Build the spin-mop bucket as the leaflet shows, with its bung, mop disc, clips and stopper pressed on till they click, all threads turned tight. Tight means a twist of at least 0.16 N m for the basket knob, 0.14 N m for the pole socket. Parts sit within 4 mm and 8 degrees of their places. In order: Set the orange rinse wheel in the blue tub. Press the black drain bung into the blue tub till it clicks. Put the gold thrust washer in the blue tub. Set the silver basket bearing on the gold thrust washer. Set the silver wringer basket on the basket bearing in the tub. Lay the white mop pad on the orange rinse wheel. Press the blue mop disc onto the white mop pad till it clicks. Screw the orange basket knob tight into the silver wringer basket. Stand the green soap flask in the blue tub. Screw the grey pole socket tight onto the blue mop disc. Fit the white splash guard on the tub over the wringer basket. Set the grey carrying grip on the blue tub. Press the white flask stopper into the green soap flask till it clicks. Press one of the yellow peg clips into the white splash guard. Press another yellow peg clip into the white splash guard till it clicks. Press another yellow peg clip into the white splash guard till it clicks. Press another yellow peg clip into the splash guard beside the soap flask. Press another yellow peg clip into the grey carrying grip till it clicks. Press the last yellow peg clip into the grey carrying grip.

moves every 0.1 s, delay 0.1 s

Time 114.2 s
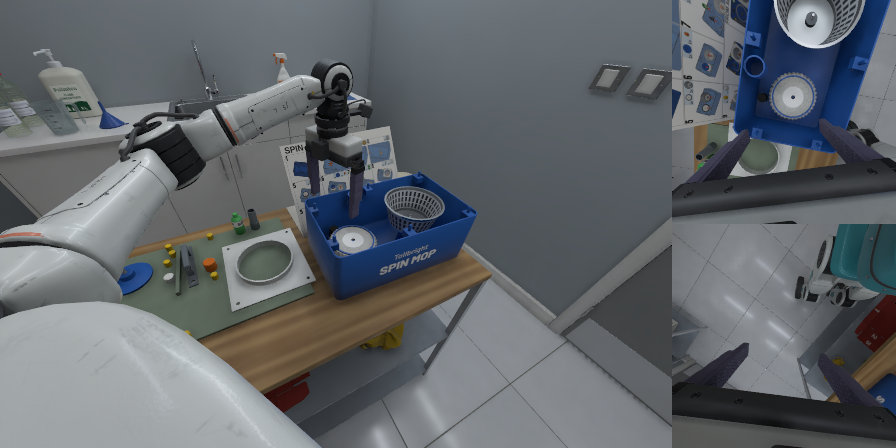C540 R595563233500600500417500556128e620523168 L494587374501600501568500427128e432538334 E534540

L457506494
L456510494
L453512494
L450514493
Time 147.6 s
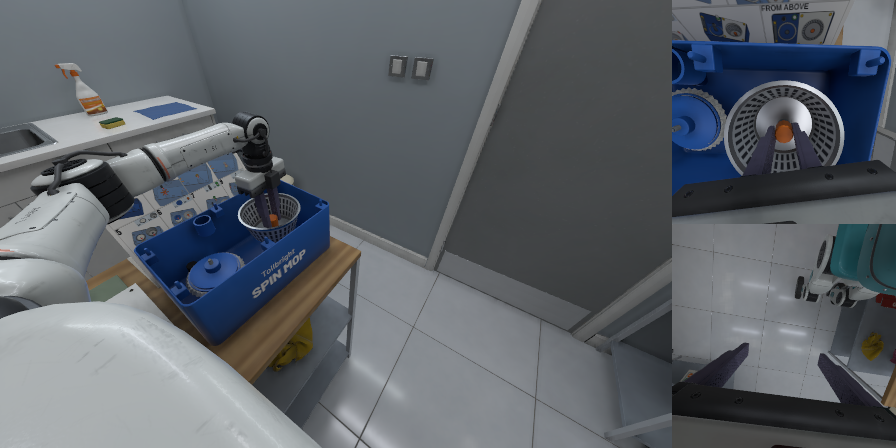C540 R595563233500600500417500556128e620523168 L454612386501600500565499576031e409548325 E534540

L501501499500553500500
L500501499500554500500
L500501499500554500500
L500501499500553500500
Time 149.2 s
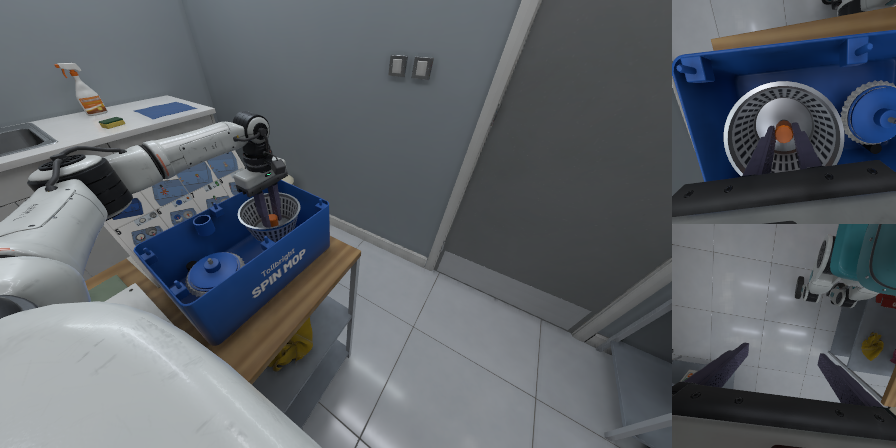C540 R595563233500600500417500556128e620523168 L454612386500600500426500433031e409546325 E534540

L500500499500553500500
L500500499500553500500
L500500499500553500500e499496500
L500500499500552500500
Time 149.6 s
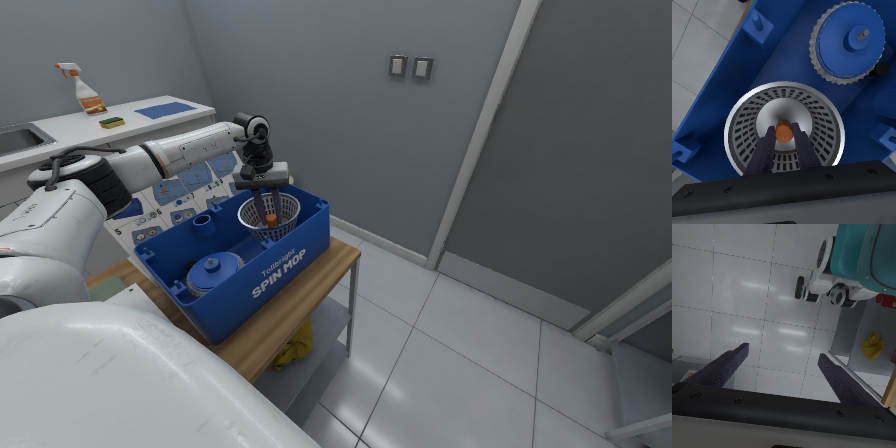C540 R595563233500600500417500556128e620523168 L454612386500600500400500507031e409545325 E534540

L500500499500535500500
L500500499500514500500
hold
hold
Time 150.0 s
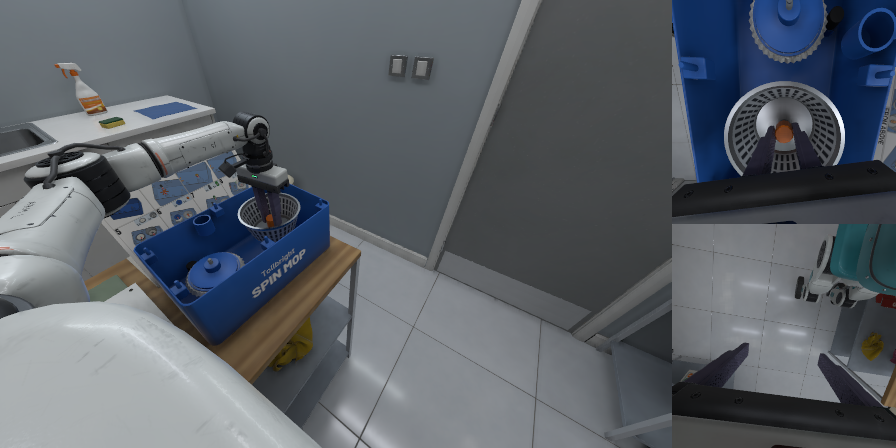C540 R595563233500600500417500556128e620523168 L454612386500600500412500548031e409545325 E534540

L500500499500499500512
hold
hold
hold
hold
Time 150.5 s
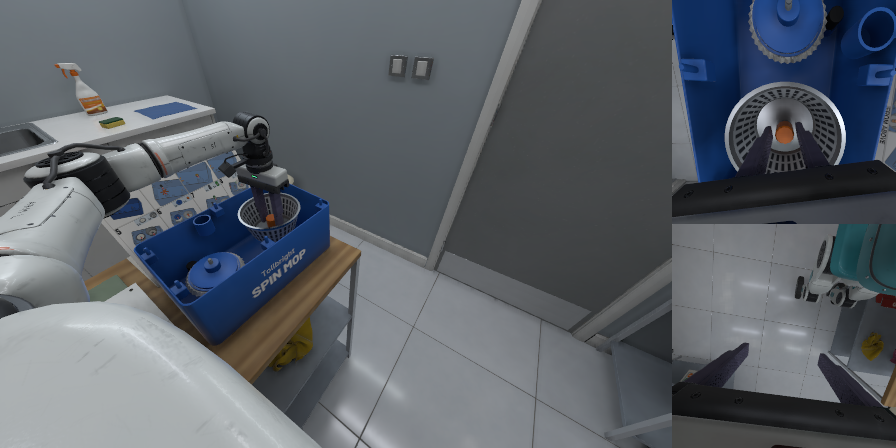C540 R595563233500600500417500556128e620523168 L454612385500600500412500547043e409545325 E534540

L500500501500493500500
L500500500500485500500
L500500500500471500500
L500500500500456500500
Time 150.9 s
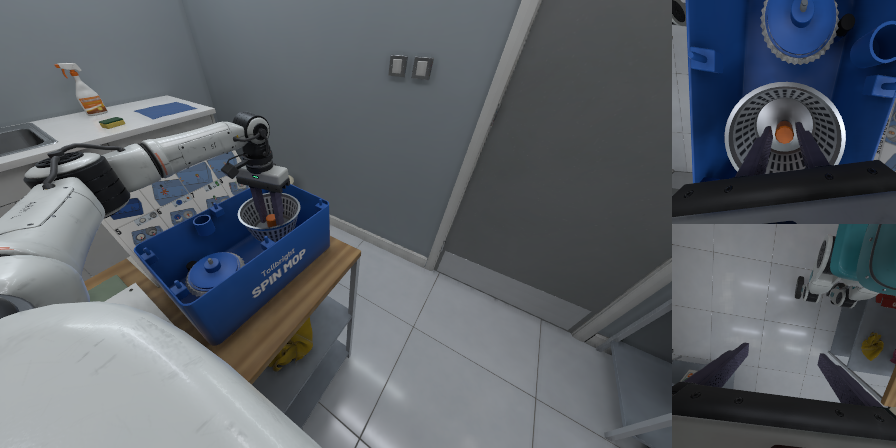C540 R595563233500600500417500556128e620523168 L454612385500600500403500524043e409545325 E534540

L500500500500448500500
L500500500500447500500
L501499500500447500500
L501500500500447499500
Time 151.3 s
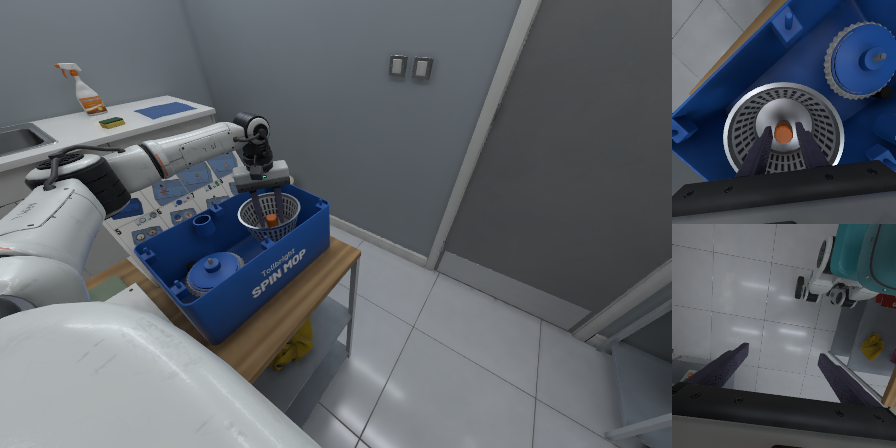C540 R595563233500600500417500556128e620523168 L455612385500600500415500447043e409546325 E534540

L500500500500447499500
L499500500499447500500
L500500500499447500500
L500500500500447500500e499496500
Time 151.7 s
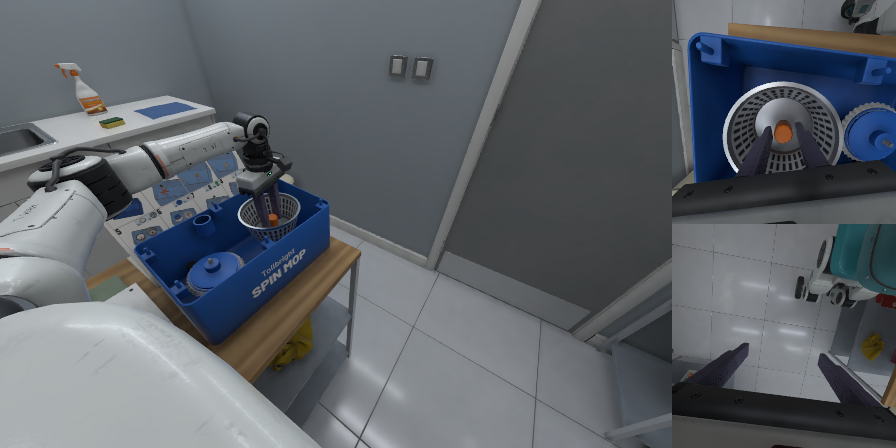C540 R595563233500600500417500556128e620523168 L455612385500600500490500400043e409547325 E534540

L500500500500447500500
L500500500500446500500
L500500500500446500500
L500500500500447500500
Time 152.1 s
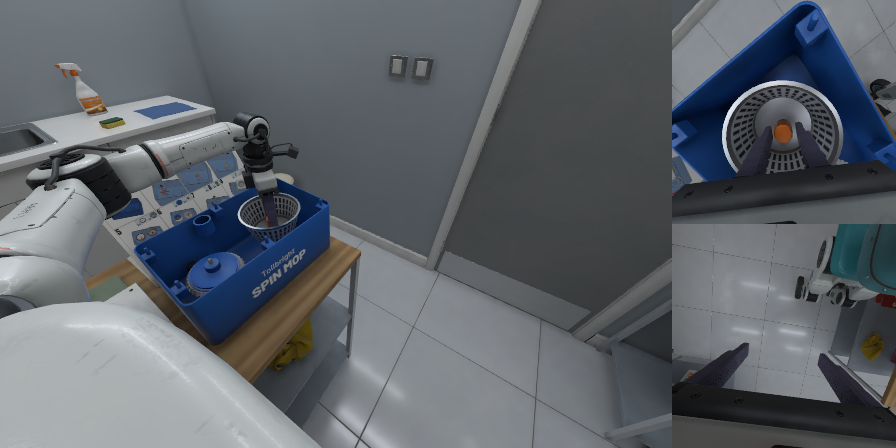C540 R595563233500600500417500556128e620523168 L455612385500600500558500419043e409546325 E534540

L500500500500447500500
L500500500500447500500
L500500500500447500500
L500500500500447500500
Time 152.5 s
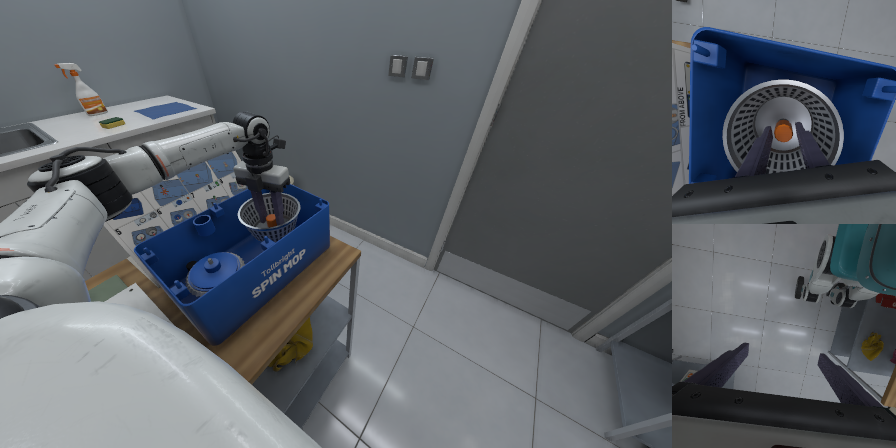C540 R595563233500600500417500556128e620523168 L454612385500600500599500487043e409547325 E534540

L500500500500447500500
L500500500500447500500
L500500500500447500500
L500500500500447500500
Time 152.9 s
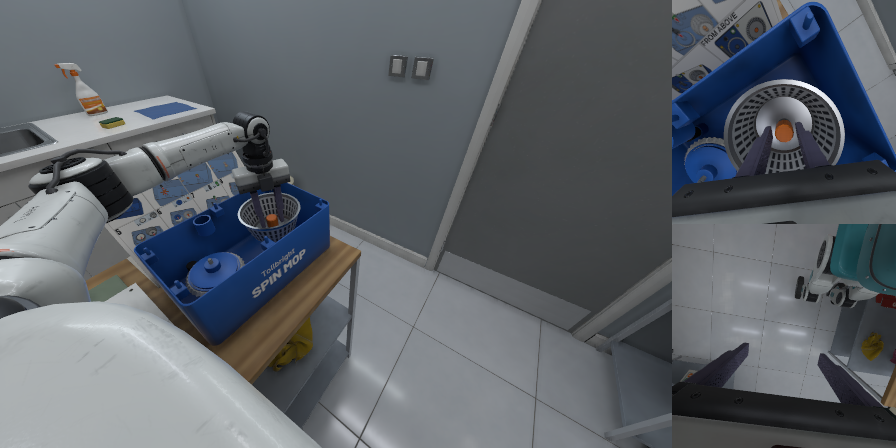C540 R595563233500600500417500556128e620523168 L454612385500600500571500571043e409547325 E534540

L501500500500447500500
L501500500500447500500
L500500500500447500500
L499500500500447500500e499499499
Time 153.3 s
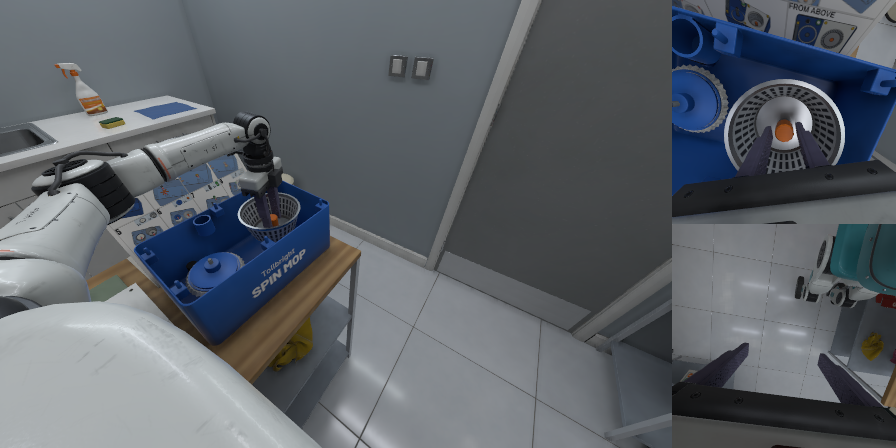C540 R595563233500600500417500556128e620523168 L455612385500600500497500600043e409548325 E534540

L499500500500447499500
L500500500500448499500
L500501500499465500500
L501500500499487500500
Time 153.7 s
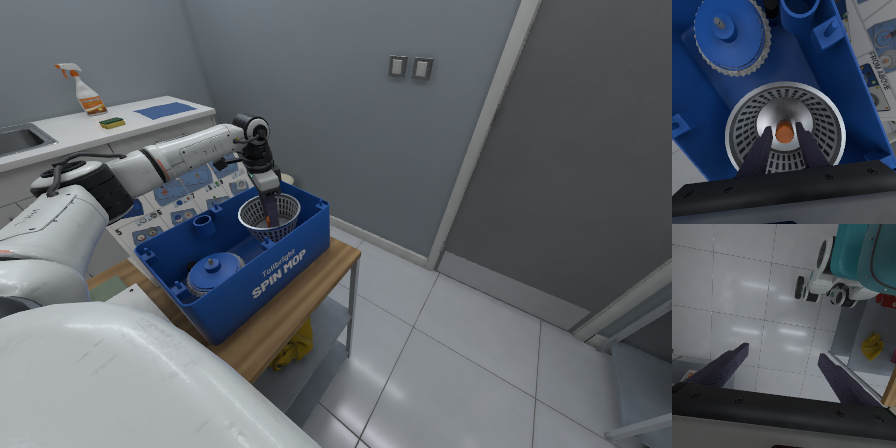C540 R595563233500600500417500556128e620523168 L454613385500600500441500581043e409549325 E534540

L500499500500498500500
hold
L500500500500500500483
hold
hold
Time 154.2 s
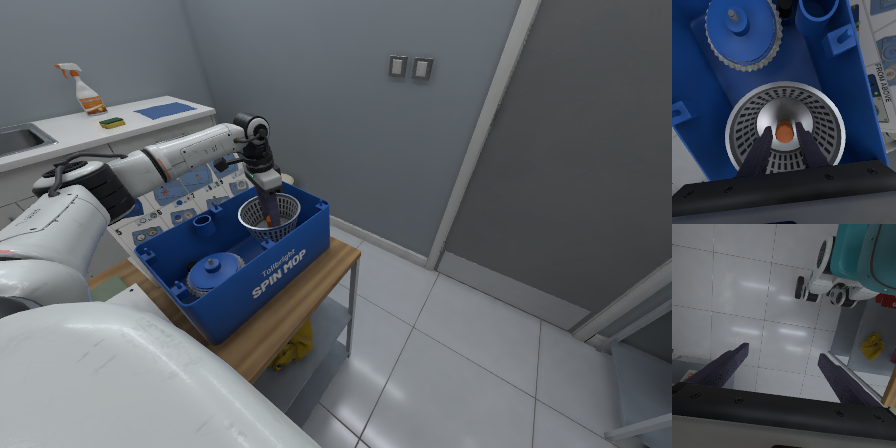C540 R595563233500600500417500556128e620523168 L455612385500600500439500580043e410549325 E534540

hold
hold
hold
L500500499500501500500
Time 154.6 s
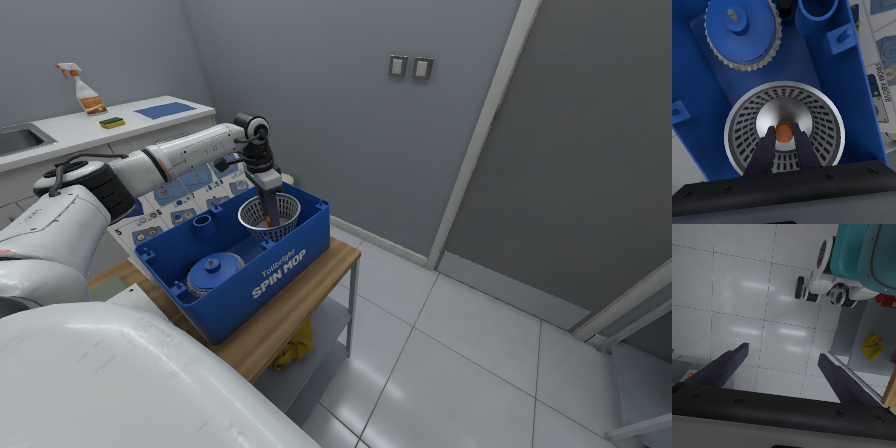C540 R595563233500600500417500556128e620523168 L455612386500600500439500580031e410549325 E534540

L500500499500507500493
L500501499500515500500
L500501499500529500500
L500501499500544500500
